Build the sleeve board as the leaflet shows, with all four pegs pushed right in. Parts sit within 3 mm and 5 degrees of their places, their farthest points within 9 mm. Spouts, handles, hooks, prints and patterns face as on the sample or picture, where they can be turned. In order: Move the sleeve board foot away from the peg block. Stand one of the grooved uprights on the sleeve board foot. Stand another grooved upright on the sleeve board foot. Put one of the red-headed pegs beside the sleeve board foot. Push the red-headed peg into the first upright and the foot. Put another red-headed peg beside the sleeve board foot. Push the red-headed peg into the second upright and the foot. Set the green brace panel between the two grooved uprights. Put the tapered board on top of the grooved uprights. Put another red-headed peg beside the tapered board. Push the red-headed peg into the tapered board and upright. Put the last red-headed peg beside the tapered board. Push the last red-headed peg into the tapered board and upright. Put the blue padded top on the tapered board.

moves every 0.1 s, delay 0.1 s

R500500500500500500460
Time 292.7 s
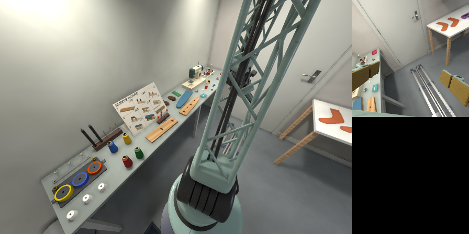C545 R619611425559556558540542418176e552453338

R496503500501501503460
R489507501502503506460
R477513502504506513460
R465520503506509520460
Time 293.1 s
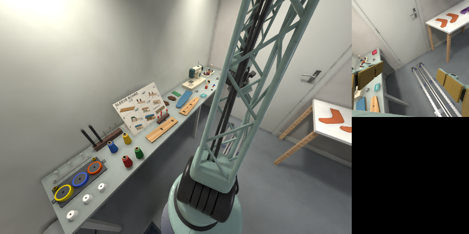C545 R616613425557559557534546418152e552453338

R457525501506512525467
R453528502506513527500
R451528502504514528500
R451528501503515528500
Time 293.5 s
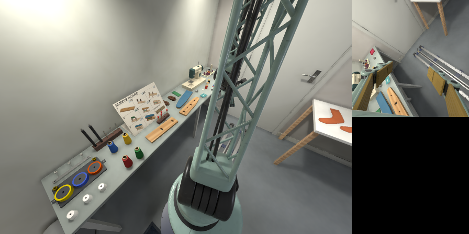C545 R600622426547570554504560420112e547453340

R450526501501516527500
R449526502500517527500
R450526501498517527500
R451526500497517525500
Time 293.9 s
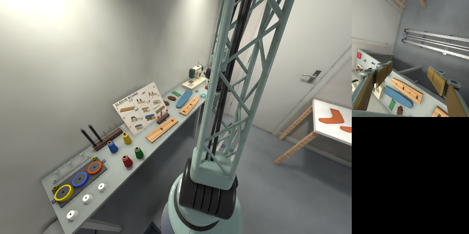C545 R578634426531583547461556427112e542454345

R457521501496516522500
R464516501496513517500
R471513500496511514500
R472511501496510513500
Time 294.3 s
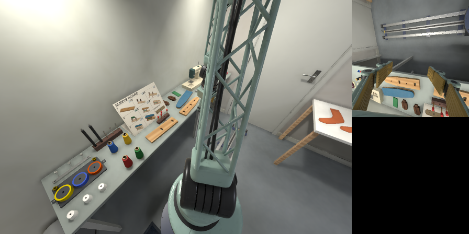C545 R559645426515592536427535441112e539457352

R468513501495512514500
R462516500493516516500
R459517501492517515500
R464514500492515513500
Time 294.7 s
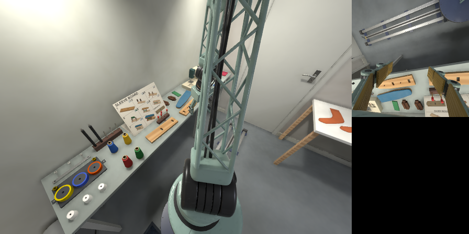C545 R547652425505596528413518454112e537461359

R468511500491513511500
R468512500491513511500
R464515499490516511500
R460518499488519511500
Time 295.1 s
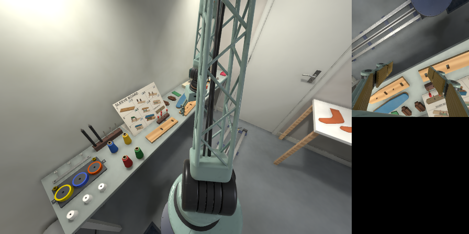C545 R532659424494599516403499474112e533466367

R455521498486521510500
R452523497484522510500
R450523496483522509500
R450523496483522507500
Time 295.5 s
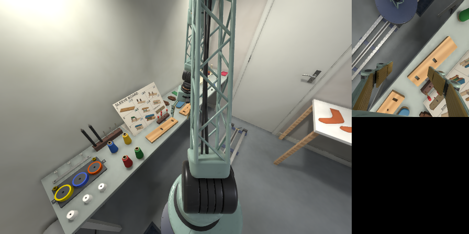C545 R513668423484599499402484508112e526475380

R450523496482522505500
R450524496482523504500
R451523496482522503500
R453521495483520501500
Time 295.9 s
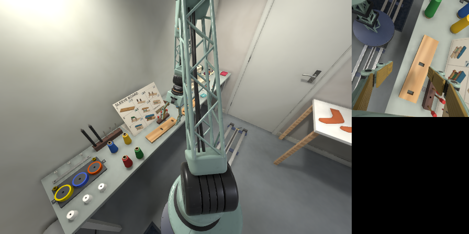C545 R489680420475594478413489549112e516488394

R462517496487516501500
R475512498491511501500
R488505499496506502500
R495503500499502502500
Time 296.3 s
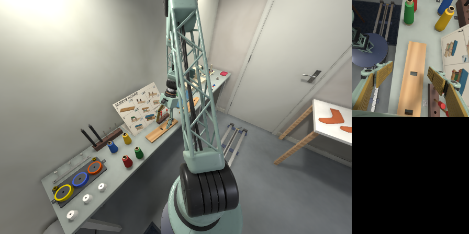C545 R475685419472590467425500566112e506500404

hold
hold
R497506501
R494513500
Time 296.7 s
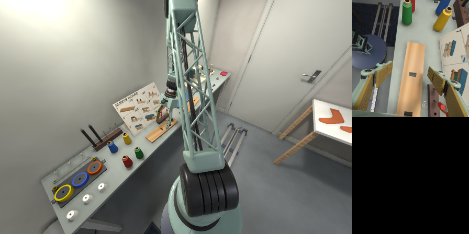C545 R474686419470589466426500567112e506501405

R490522500
R488528499
R488529497
R490527495
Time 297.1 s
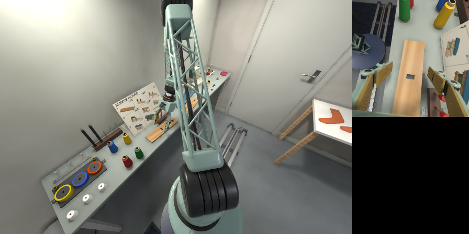C545 R470695419470589466426500567112e503508410

R493519494
R496512495
R499505498
R500501500
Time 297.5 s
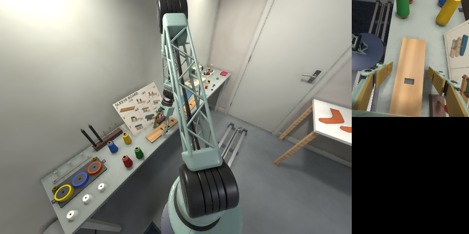C545 R467704416470589466426500567112e499515414

hold
hold
R500500500500500500461
hold
hold
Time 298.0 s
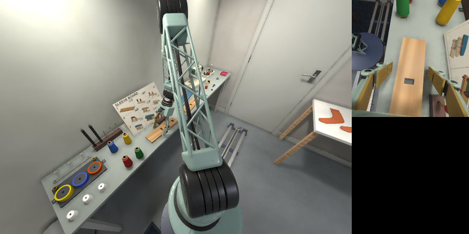C545 R467704416469589466426500567112e499515414

hold
hold
hold
hold
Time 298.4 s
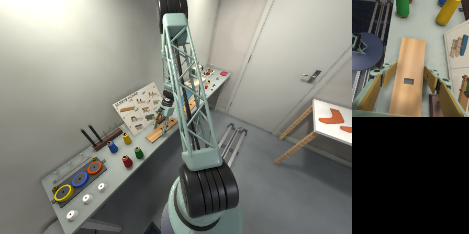C545 R467704416469589466426500567085e499515414

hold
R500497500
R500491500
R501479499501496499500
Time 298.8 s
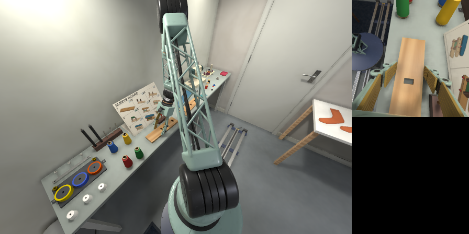C545 R467704416469589466426500567085e499515414

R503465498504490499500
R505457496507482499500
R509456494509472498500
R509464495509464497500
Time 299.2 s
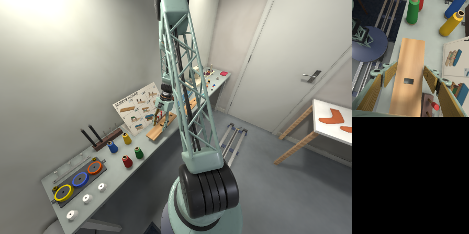C545 R468691415474591468417496555085e498502405

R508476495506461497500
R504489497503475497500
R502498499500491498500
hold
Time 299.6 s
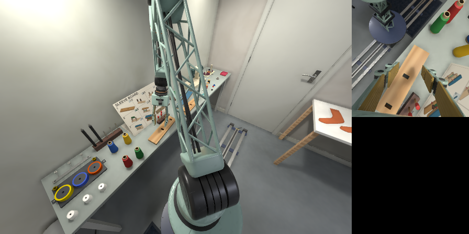C545 R472680414491595470401494511073e493491393

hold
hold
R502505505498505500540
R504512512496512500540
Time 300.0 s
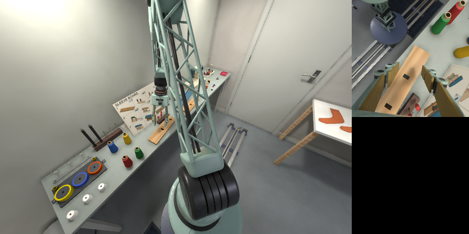C545 R472680414492595469401495511073e492492394

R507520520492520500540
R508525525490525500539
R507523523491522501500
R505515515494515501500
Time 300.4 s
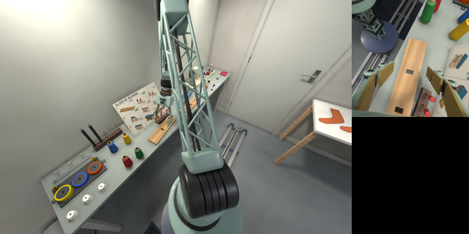C545 R475689422483591461408499540111e498503405

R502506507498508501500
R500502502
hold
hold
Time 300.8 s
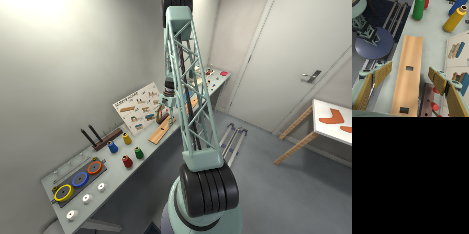C545 R475692425477589460413500549116e503509411

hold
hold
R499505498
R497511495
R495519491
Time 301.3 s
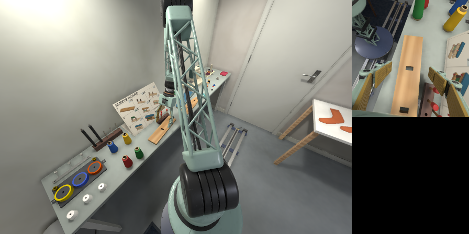C545 R475692425477589460413500549116e503509411

R494524489
R494525489
R494522489
R496516492
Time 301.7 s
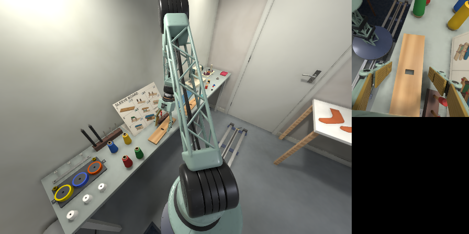C545 R473702421477589460413500549116e500516415

R497510495
R499505498
hold
hold
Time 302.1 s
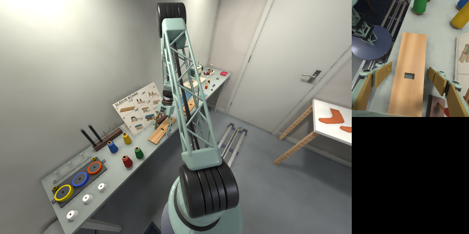C545 R471707418477589460413500549116e498519417

hold
hold
R500500500500500500460
hold
hold
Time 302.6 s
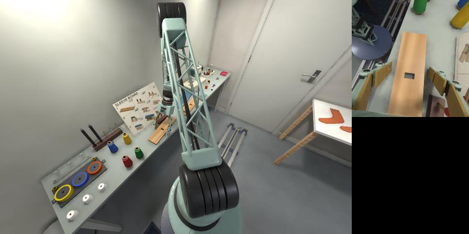C545 R471707418477589460413500549116e498519416

hold
hold
hold
hold
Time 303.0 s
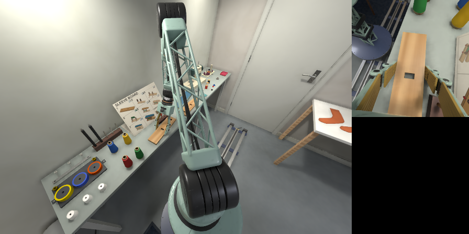C545 R471707418477589460413500549086e498519416

hold
R500497499
R501493499
R503485498
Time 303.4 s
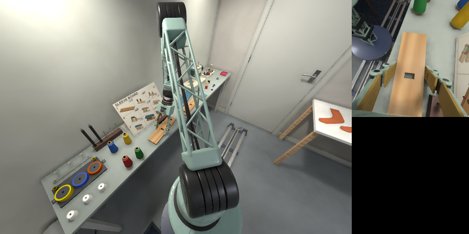C545 R472706418477589460413500549086e498519416

R506474496
R508464494501497499500
R510458492503492498500
R509460491505484498500
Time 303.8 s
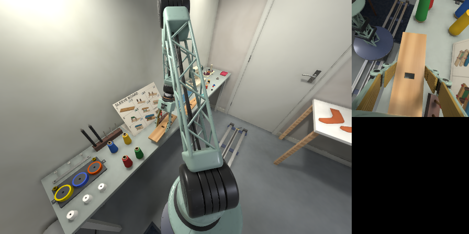C545 R474694416478590462412499547086e500510410

R509466490507473497500
R507475492507465496500
R504484493505460496500
R502492495503458496500
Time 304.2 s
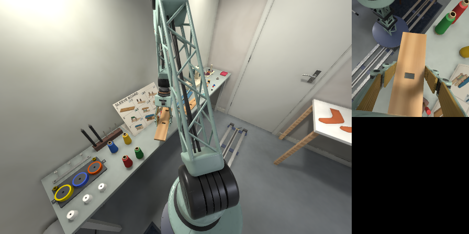C545 R478681412496594467400498506086e495494397

R502498497501458496500
R501500498500459496500
R500503499500459496500
R499505500499458495500
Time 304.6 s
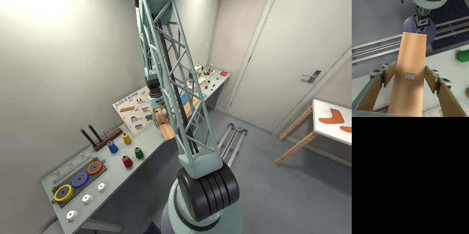C545 R479680410520594473416502446086e482492391

R499506501499458494500
R498508503499459494500
R497509504499459494500
R496510506498459494500
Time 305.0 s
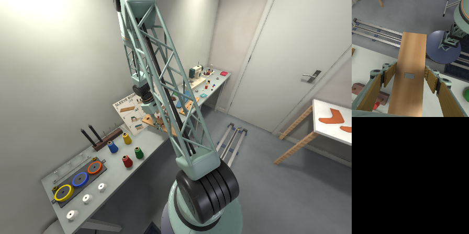C545 R479684411539591489463505407086e467495386

R495511506498461495500
R495511506498464496500
R494512507498466497500
R493512507498468497500
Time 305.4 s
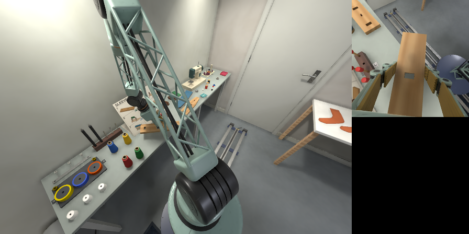C545 R478688414546588511520502402086e456498383

R493512506498470498500
R492511506498472499500
R492511506498474500500
R493512506499477501500
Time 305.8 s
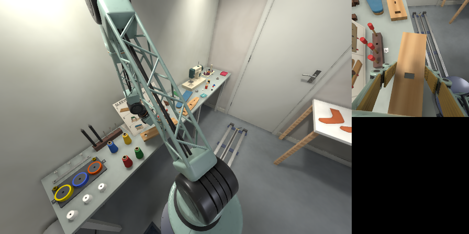C545 R475693417541587526556499417086e450502382

R494514506499482502500
R495517504499487503500
R496518502499492502500
R498515500
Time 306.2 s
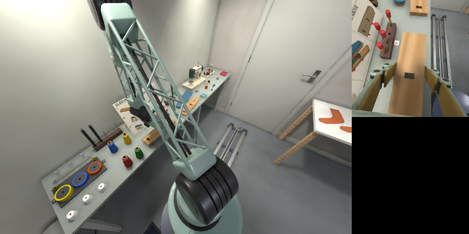C545 R472701419530589536578499438086e449507386

R499509499500499501500
hold
hold
hold
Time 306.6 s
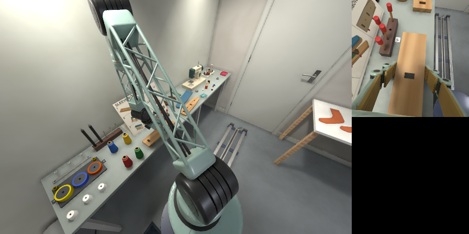C545 R472704419528589537579500439086e448511389

hold
R500501500
R500503500
R500505501
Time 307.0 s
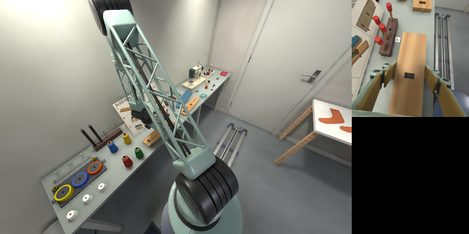C545 R472705419528589537579500439086e448511389

R501506501500500501500
R501505500
R500503499
R500501499
